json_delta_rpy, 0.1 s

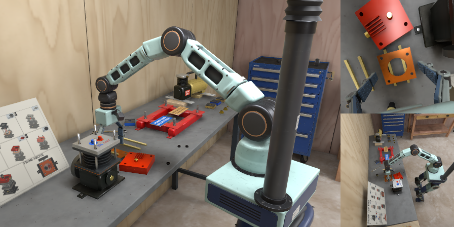R 635 87 39, 0 0 -100, -21 98 0, 126. Base. Camera -294 757 605, 62 -70 -34, -74 -67 2

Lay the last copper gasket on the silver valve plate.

{"arm": {"position": {"x": -0.2, "y": -0.6, "z": -6.3}}}
